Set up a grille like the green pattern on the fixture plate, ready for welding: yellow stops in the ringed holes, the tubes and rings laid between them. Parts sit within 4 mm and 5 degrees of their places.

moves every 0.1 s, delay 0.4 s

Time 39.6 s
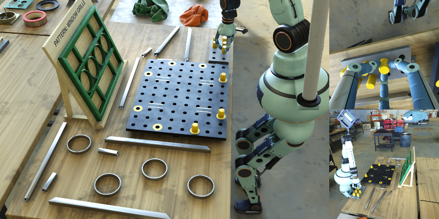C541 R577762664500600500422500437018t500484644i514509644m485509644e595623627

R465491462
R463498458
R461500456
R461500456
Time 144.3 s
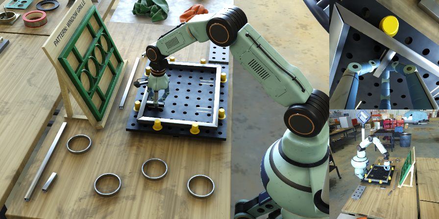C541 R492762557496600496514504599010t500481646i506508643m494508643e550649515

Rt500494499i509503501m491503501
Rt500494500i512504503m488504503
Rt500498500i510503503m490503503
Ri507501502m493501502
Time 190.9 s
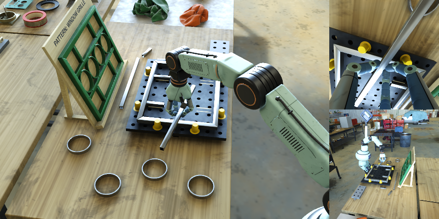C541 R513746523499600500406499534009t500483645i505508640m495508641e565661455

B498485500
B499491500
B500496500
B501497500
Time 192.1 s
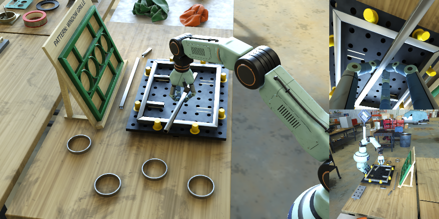C541 R515746546499600500406499534009t500483645i505508640m495508641e567661480

B513468500
B512470500
B511474500
B508479500
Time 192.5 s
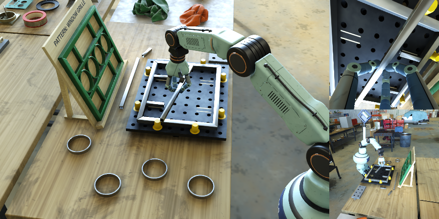C541 R512746560499600500406499534009t500483645i505508640m495508641e565661492

B506486501
B503492501
hold
hold
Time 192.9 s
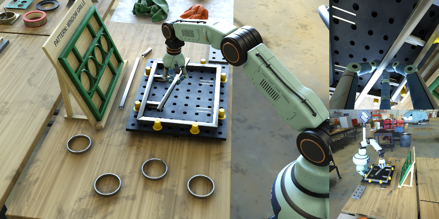C541 R508746575500600500406500534009t500483645i505508640m495508641e561661508

hold
hold
hold
hold
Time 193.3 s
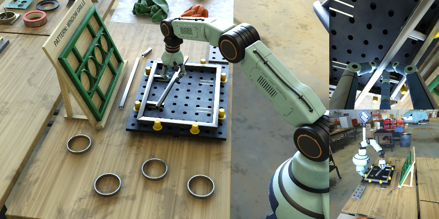C541 R508746576499600500406500534009t500483645i505508640m495508641e560661510

hold
R502503501
R504509503500499500500
R504515503
R502518502
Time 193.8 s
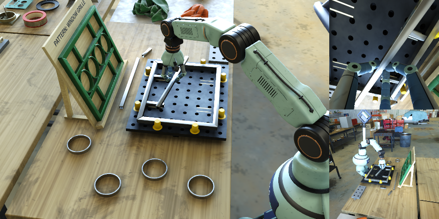C541 R508746576499600500406500534009t500483645i505508640m495508641e560661510

R501516501
R501511500
R500505500
hold
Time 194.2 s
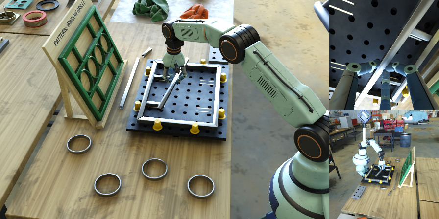C541 R509750577499600500406500533009t500483645i505508640m495508641e560663511

hold
hold
R501500500500500499500
R501502499500500498500
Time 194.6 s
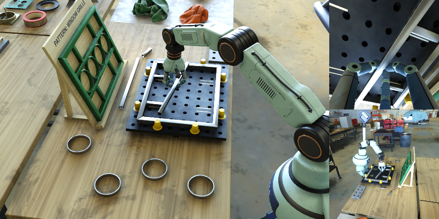C541 R509755577499600500406499533009t500483645i505508640m495508641e560665512

R501504499500500498500
R501504500500500498500
R501504500
R500504499
R500504499
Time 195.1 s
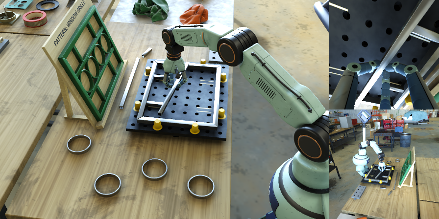C541 R510756577501600500406501533009t500483645i505508640m495508641e559666512

R500504500
R500505500
R500505500
R500504500
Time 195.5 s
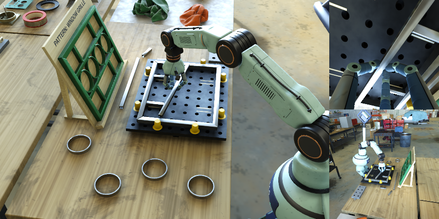C541 R510758577503600500406503533009t500483645i505508640m495508641e559667512

R500504500
R499503500500499500500
R497501500500497500500
R496500500500496500500
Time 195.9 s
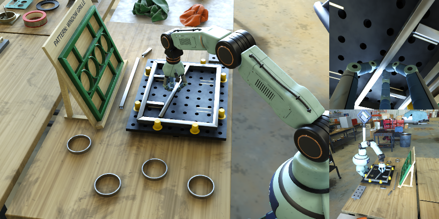C541 R510760577503600500406503533009t500483645i505508640m495508641e558668513

R495500500500496500500
R495500501500496500500
R495499501500495500500
R495499500500495500500
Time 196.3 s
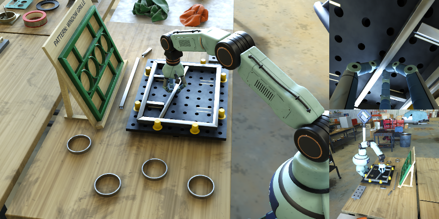C541 R509762577503600500405503531009t500483645i505508640m495508641e558670513

R494500500500495500500
R495500501500495500500
R495500501500496500500
R495500500500496500500
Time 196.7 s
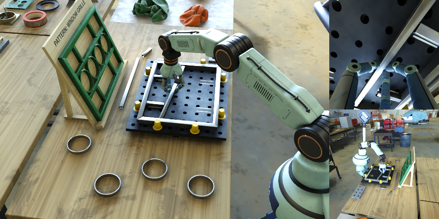C541 R507762577503600500403503525009t500483645i505508640m495508641e557672513

R495500500500496500500
R497500501500497500500
hold
R499500500
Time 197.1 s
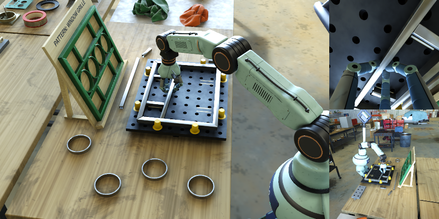C541 R505762578503600500402503518009t500483645i505508640m495508641e556675513

hold
hold
R500501500t500516492i487489490m514489490
Rt500501500i499500500m501500500
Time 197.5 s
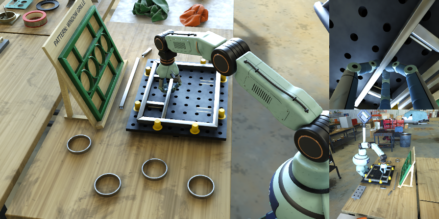C541 R503762578503600500401503514009t500483645i505508640m495508641e556676514

Rt500498500i502501500m498501500
Rt500496500i503502500m497502500
Rt500491500i509504502m490504502
Rt500490501i513504504m487504504
Rt500494501i513503504m486504504
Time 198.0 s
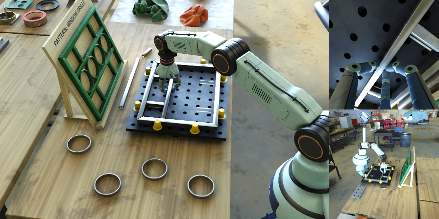C541 R503762578503600500401503514011t500481646i506509641m494509642e556676514

Ri510502504m490502503
Ri507501502m493501501
Rm494501501
R500496500m497501501
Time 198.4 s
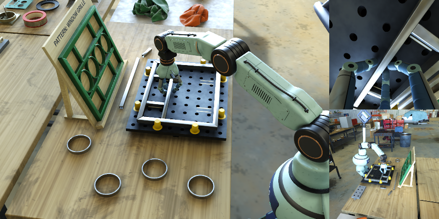C541 R503762578503600500401503514026t500473646i513512643m487512643e556676514

R500490500
R500486500
R500485500
R500489500
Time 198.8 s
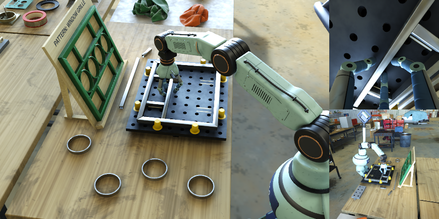C541 R503762578503600500401503514041t500471646i524514646m475514646e556676514

R500495500
hold
hold
hold
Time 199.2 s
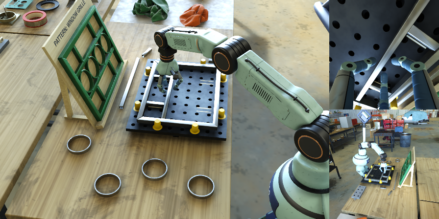C541 R503757578503600500401503514042t500471646i525514646m475515647e556674513

R501493500t500488500i511506500m490506500
R504486502500499500500t500476500i521512500m480512500
R514482508500498500500t500469500i528516500m473515500
R526482515500497501500
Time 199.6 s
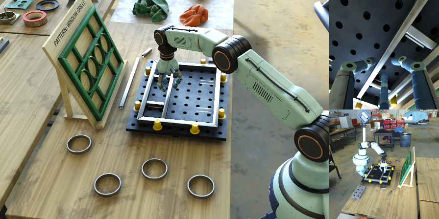C541 R503756578503600500401503514042t500471646i525514646m475515647e556673513

R537487522500495501500m488507499
R546492527500494501500
R549497527500494501500
R549497528500494501500
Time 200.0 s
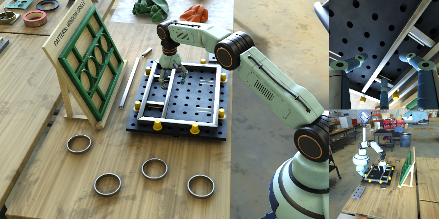C541 R509749581502600500401502511098t500442647i549528647m451528647e560668514

R542497524500495500500
R535498520500496500500
R524499514500497500500
R515499509500498500500
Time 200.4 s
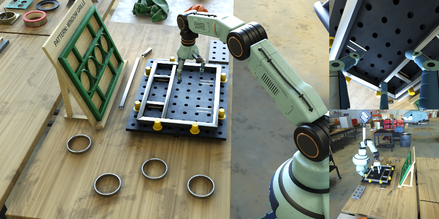C541 R530746593500600501400500502107t500439647i554531646m447531647e570663519

R507499504
hold
hold
hold
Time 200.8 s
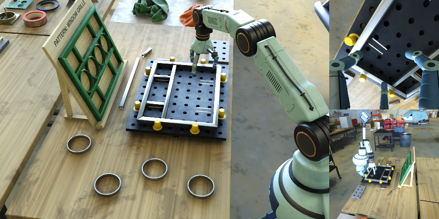C541 R541746600500600500400500497107t500439647i554531646m447531647e576664522

R500500500
B499502500
B495507500
B491515500
B486522501
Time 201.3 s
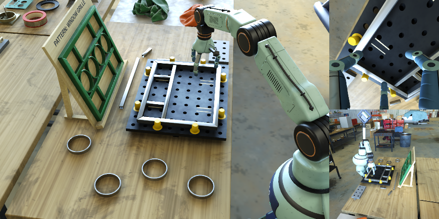C541 R542746600500600501400500497107t500439647i554531646m447531647e576663523

B483528501
B481531501
B480532501
B481530501
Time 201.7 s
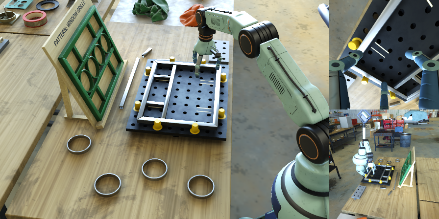C541 R543746596500600500400500497107t500439647i554531646m447531647e578663519

B482528501
B485524500
B489517500
B494509500
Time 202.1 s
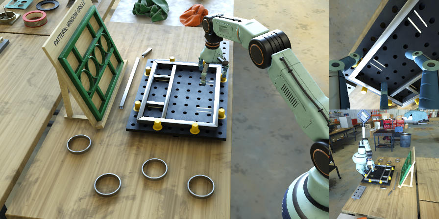C541 R549745580500600501400500497107t500439647i554531646m447531647e583663505

B498504500
B501505500
B501511500
B500518500
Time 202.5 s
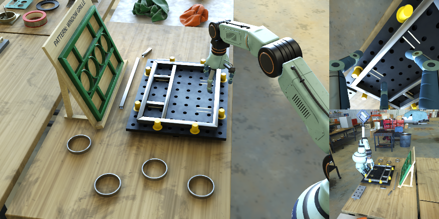C541 R554745570500600501400500497107t500439647i554531646m447531647e588663494

B500525500
B500529500
B500532500
B500534500
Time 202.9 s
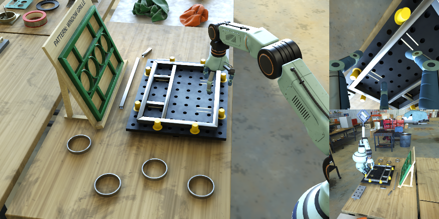C541 R553746568500600500400500497107t500439647i554531646m447531647e588663491

B500535499
B500533499
B500531500
B500528500
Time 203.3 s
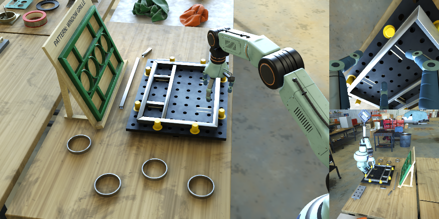C541 R551746555500600500400500497107t500439647i554531646m447531647e586663479

B500523500
B500518500
B500512500
B500505500
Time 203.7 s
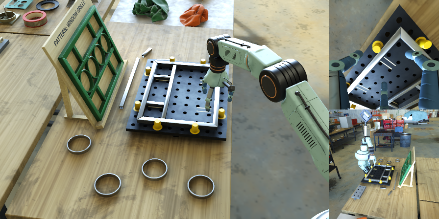C541 R549746540500600501400500497107t500439647i554531646m447531647e584663464

B501503500
B504507500
B509513500
B513519500
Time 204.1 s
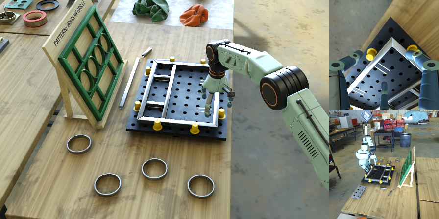C541 R548745533500600501400500497107t500439647i554531646m447531647e583663456

B517524500
B520529500
B522532500
B523535500
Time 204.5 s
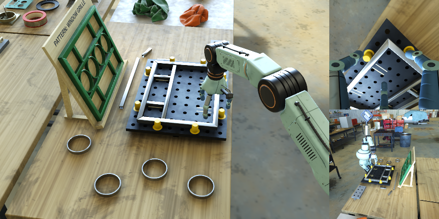C541 R545745530500600500400500497107t500439647i554531646m447531647e581663453

B524535500
B524536500
B523534500
B522532499
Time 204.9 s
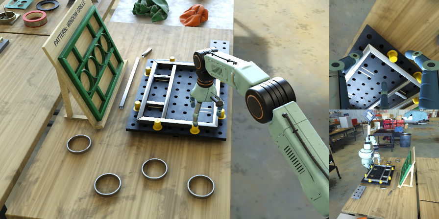C541 R533746517500600500400500497107t500439647i554531646m447531647e568663439

B521530499
B519527500
B515521500
B511516500
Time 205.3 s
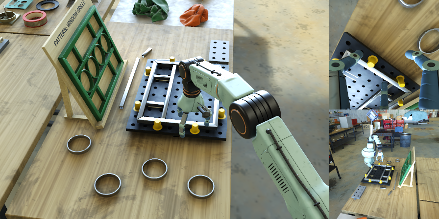C541 R520745503500600501400500497107t500439647i554531646m447531647e555663426

B506510500
B503504500
B507503500
B518506500
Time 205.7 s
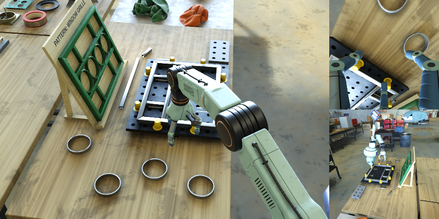C541 R513745495500600501400500497107t500439647i554531646m447531647e548663419

B532510500
B545514500
B553517500
B557519500
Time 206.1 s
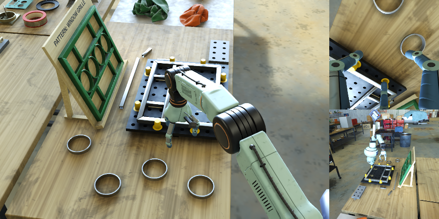C541 R509745494499600500400499497107t500439647i554531646m447531647e543663416

B556519500
B551517500
B542514500
B531510500
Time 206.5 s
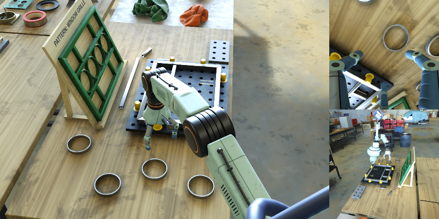C541 R486746490500600500400500497107t500439647i554531646m447531647e521663412

B518506500
B508501500
B509497500
B521493500
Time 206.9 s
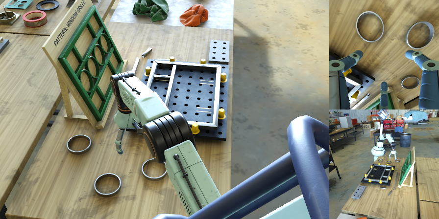C541 R465746486500600501400500497107t500439647i554531646m447531647e501663409

B536489501
B548487501
B555485501
B559484501
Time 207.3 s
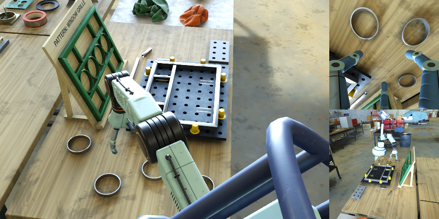C541 R463745487499600501400499497107t500438647i554531646m447531647e498663409

B559484501
B556485501
B549486501
B539489500
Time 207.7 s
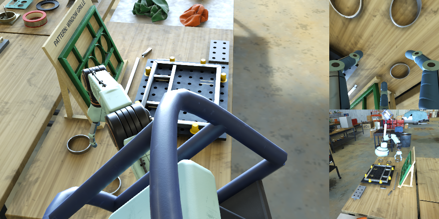C541 R439745498500600501400500497107t500438647i554531646m447531647e473663420

B529492500
B515496500
hold
hold
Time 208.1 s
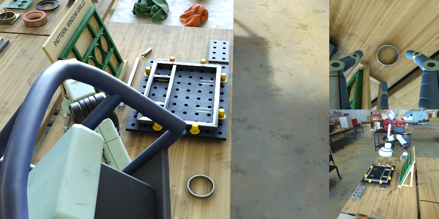C541 R419746506500600500400500496107t500438647i554531646m447531647e456663428

hold
hold
hold
hold
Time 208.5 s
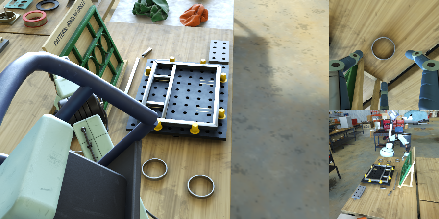C541 R413746509500600500400500497107t500438647i554531646m447531647e448664431

hold
R501507499
R501515499
R501524498
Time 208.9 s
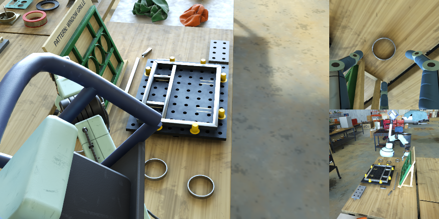C541 R414746508500600501400500497107t500438647i554531646m447531647e449663431

R501531498
R502535497
R502534497
R501528498
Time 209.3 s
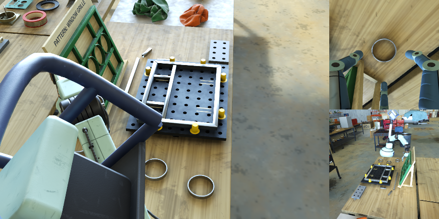C541 R414750508500600501400500497107t500438647i554531646m447531647e449664431

R501523499
R501517500
R500513500
R500507500
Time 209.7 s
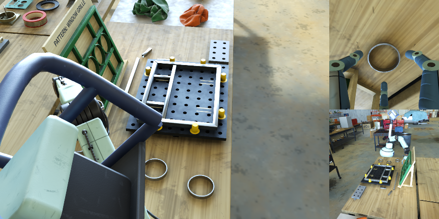C541 R415766507500600500400500497107t500438647i554531646m447531647e447670433

hold
hold
hold
Rt500508500i494497500m505497500
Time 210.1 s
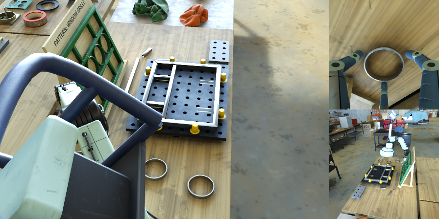C541 R415771507500600500400500497107t500438647i554531646m447531647e447673434

Ri489494500m510494500
Rm510494500
Rt500507500i495497500m504497500
Rt500502500i492496500m508496500
Rt500517498i474485495m527485495
Rt500531494i458475485m543476485
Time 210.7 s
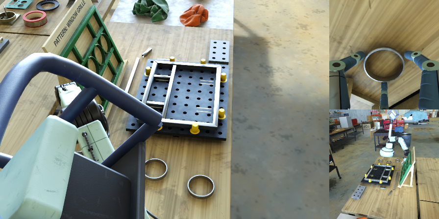C541 R415771507500600501400500497094t500445647i547527646m452528647e447673434

Rt500536492i454474481m547474481
R500499500t500535492i455475482m544475482
R500491500t500531494i458477485m541477486
R500482500t500529495i461479487m538479488
